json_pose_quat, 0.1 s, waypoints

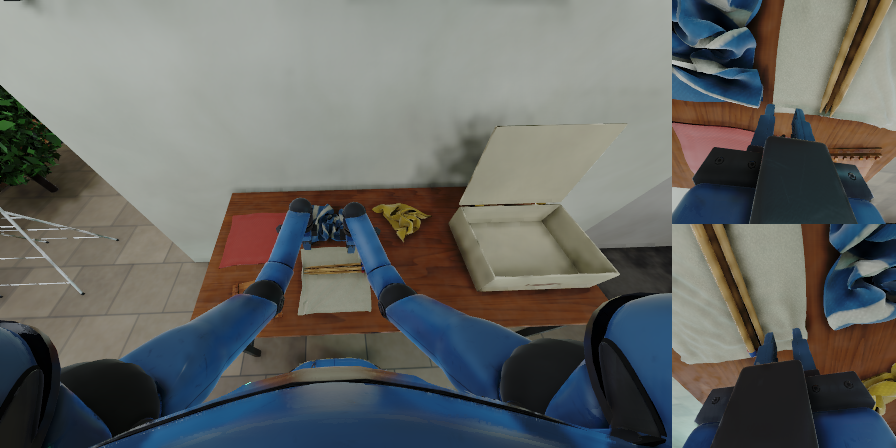R 577 -84 70, 0 0 -100, 100 0 0, 25. L 598 94 77, 0 0 -100, -100 0 0, 27. Base. Camera 104 -3 874, 60 -2 -80, -4 -100 0
{"right": {"position": [0.577, -0.084, 0.070], "rotation": [0.001, -0.707, -0.707, 0.001], "gripper": 0.025}, "left": {"position": [0.598, 0.094, 0.077], "rotation": [0.000, -0.706, 0.708, -0.002], "gripper": 0.027}, "base": [0.000, 0.000, 0.000]}

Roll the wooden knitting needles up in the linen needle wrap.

{"right": {"position": [0.595, -0.100, 0.073], "rotation": [0.001, -0.704, -0.710, -0.003]}, "left": {"position": [0.598, 0.080, 0.072], "rotation": [0.002, -0.709, 0.706, -0.004]}}
